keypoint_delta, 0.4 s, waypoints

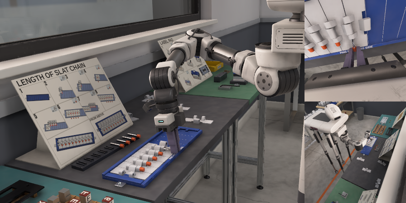R 48 451 1030, 13 99 -7, 47 0 88, 10. Base. Camera 477, -1 28 96, 100 5 0

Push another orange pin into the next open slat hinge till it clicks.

R478500513504499507496499491 B500500500
